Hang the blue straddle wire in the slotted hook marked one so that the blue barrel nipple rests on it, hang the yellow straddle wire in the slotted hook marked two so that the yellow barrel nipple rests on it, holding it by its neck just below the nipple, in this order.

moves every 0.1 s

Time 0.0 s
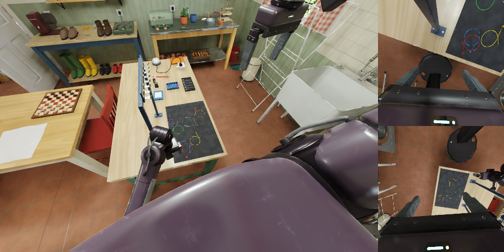C555 R552552342500600500411500455110e584487273 L473656308500600500589500545110e450623223

R499499498 L500499499
B499499503
B497495511
L499500498 B494489521
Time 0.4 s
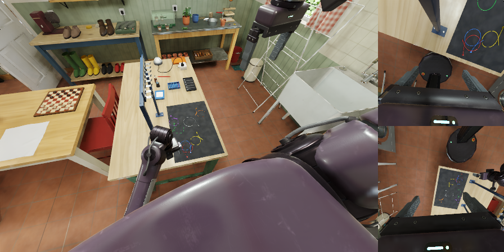C555 R552552342500600500411500455110e585487273 L473656308500600500589500545110e450623224

B491484532
B488479542
B486475551
B484471559
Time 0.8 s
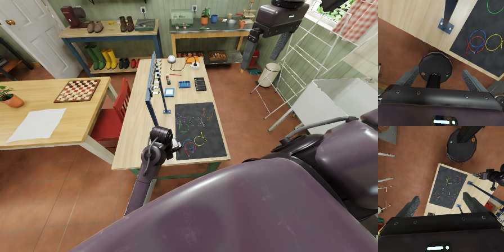C555 R552552342500600500411500455110e584487272 L473656308500600500589500545110e448623225

B482467565
B481465570
B481463574
L500499499 B480462577
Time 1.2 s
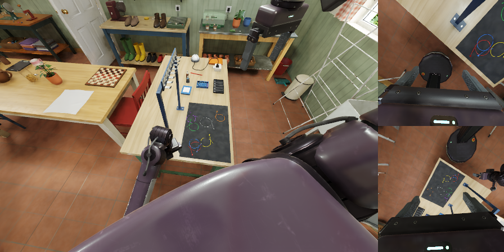C555 R552552342500600500411500455110e584487272 L473656308500600500589500545110e448623225

B480461578
B480461577
B480463574
B481465571
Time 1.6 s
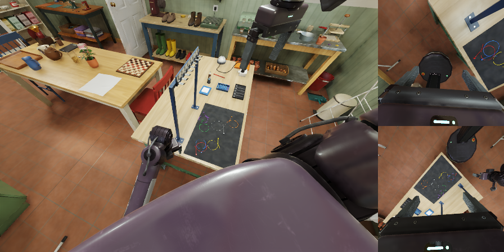C555 R552552342500600500411500455110e583487272 L473656308500600500589500545110e447623225

R499499498 B483467566
B484470560
B486475552
B488479543
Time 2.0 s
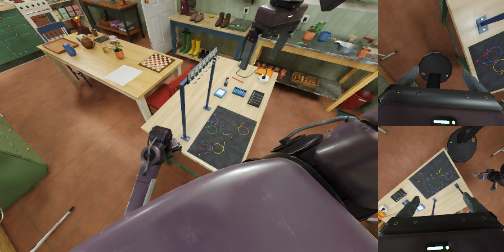C555 R551552342500600500411500455110e583487273 L473656308500600500589500545110e448623224

B490483534
B493489524
B497494513
hold
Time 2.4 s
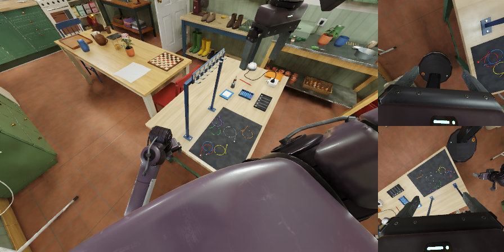C555 R551552342500600500411500455110e583487274 L472656308500600500589500545110e449623223

hold
hold
hold
hold
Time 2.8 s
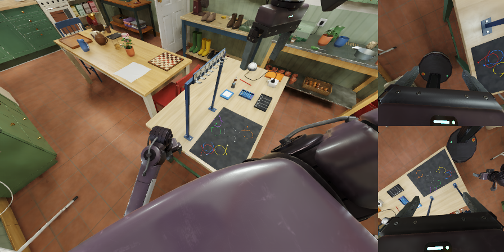C555 R552552342500600500411500455110e584487273 L473656308500600500589500545110e450623223

hold
hold
hold
hold
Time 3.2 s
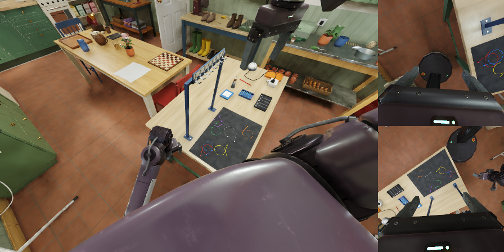C555 R552552342500600500411500455110e584487274 L473656308500600500589500545110e450623223

R500503497502498501460
R502508497505495502460
R503515496508490505460e527517485
R504522495512485507500e535525478
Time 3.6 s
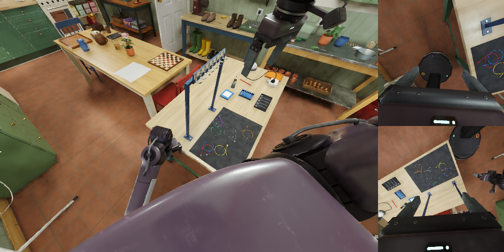C555 R553557342494599509416500445099e592491269 L473656308500600500589500545110e450623223

R504527494515480508460e544539476
R503530494517474509460e544549476
R502530495518470508460e537551471
R501529495519468507460e526546466
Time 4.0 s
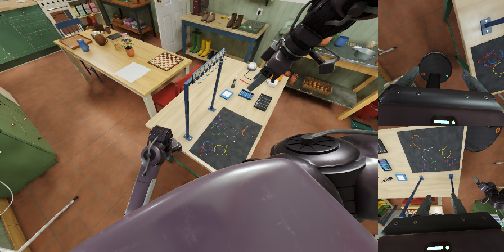C555 R554571340474593528445509417042e609511257 L473656308500600500589500545110e449623223

R501527495519468506464e520545466
R501525495519469505500e514543471
R501525495520469504500e508539474
R500526496521468504500e503527476
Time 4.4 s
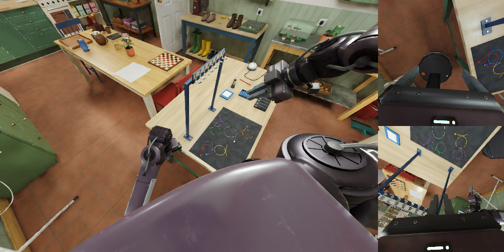C555 R554583339451580536488535407013e615530244 L473656308500600500589500545110e450623224

R498527496521468503500e499514484
R497529496521468502500
R493531496522469501500
R490533496522469501500
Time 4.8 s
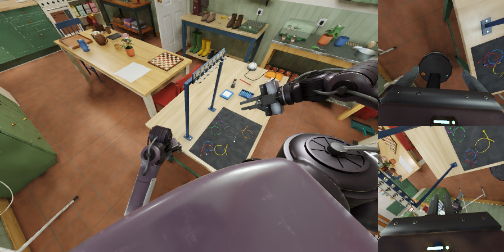C555 R552596338432567531528563427013e616534241 L473655308500600500589500545110e450623224

R486536496520470500500
R483538497519471499500
R479539497518471498500
R477539496517472497500
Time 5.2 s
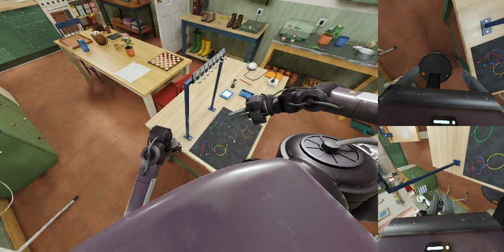C555 R544614337423561516554577467013e618534256 L473655308500600500589500545110e449623224

R476538496517472495500
R477537496517471493500
R480534496518470492500
R484531496519470491500
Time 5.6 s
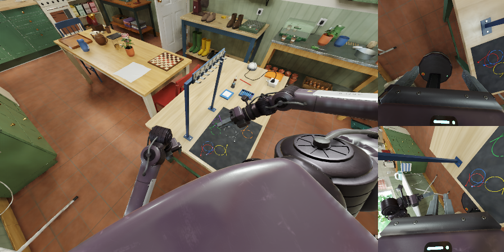C555 R535630336426568498566573515013e617539277 L473656308500600500589500545110e450623223

R488528495519469490500
R491525495519468489500
R494522496519468488500
R496521496519468488500
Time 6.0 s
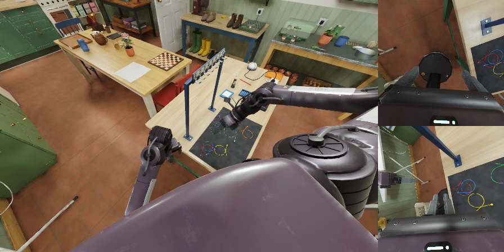C555 R531641335443581487557550565013e613546291 L473655308500600500589500545110e450623223

R497519495518467487500
R499518495517466486500
R501517496516466487500
R502517496516466487500
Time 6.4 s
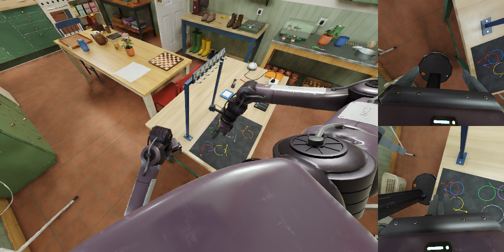C555 R531650334468594486521521595013e608554301 L473655308500600500589500545110e450623223

R502518496515465487500e483514521
R502518495514465487500
R502520496512464488500
R501525495510464490500
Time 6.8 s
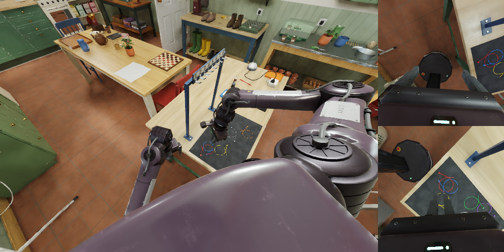C555 R532659332492600495469503595013e601561309 L473656308500600500589500545110e450623223

R499533496508467493500
R499541496505470495500e481517513
R498544496503479497500
R497542498502490499500
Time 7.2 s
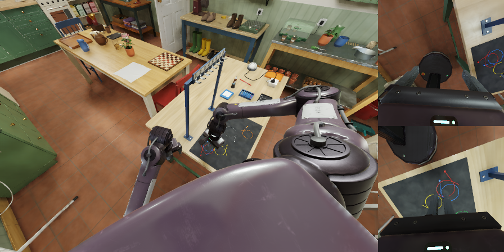C555 R532678331500600500435500576013e594568314 L473656308500600500589500545110e450623223

R498535497
R499525498500500500500
R500515498
R500508498
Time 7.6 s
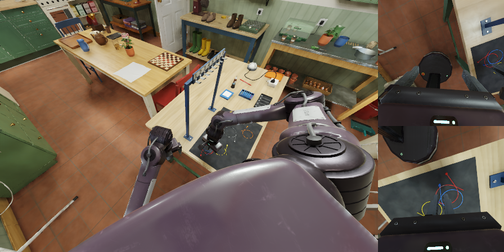C555 R532688331500600500435500576013e590574315 L473656308500600500589500545110e450623223

R499504499
hold
hold
R500499498
hold
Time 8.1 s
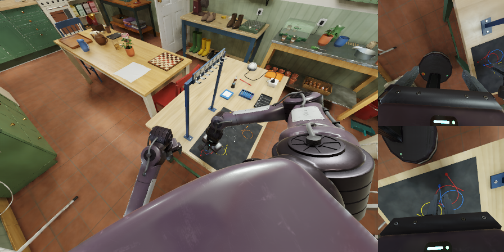C555 R531689331500600500435500576013e589574315 L473656308500600500589500545110e450623223

hold
hold
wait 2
R499498498
hold
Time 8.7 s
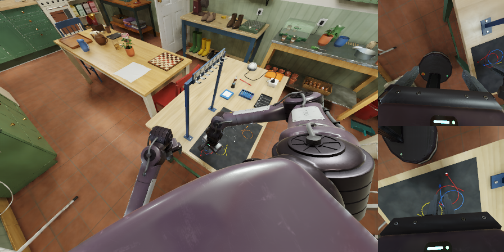C555 R531689331500600500435500576013e589574315 L473656308500600500589500545110e450623223

hold
hold
R500503502
R501507505
R501511504500499500500
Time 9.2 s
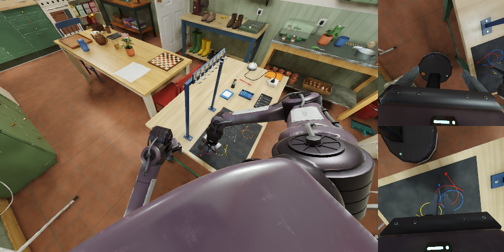C555 R531690332500600500435500576013e589575316 L473656308500600500589500545110e450623223

R501514503
R500512501500499500500
R499508499
R499503496
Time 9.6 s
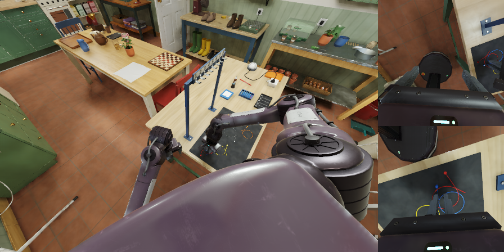C555 R532696333500600500434500575013e586578316 L473656308500600500589500545110e450623223

R498500494
R498498493
R498498493
R498499493
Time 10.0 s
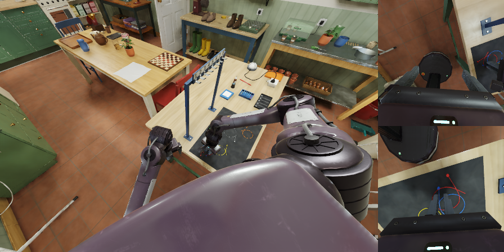C555 R531696331500600500434500575013e587578316 L473656308500600500589500545110e450623223

R498499494
R498499496
hold
hold
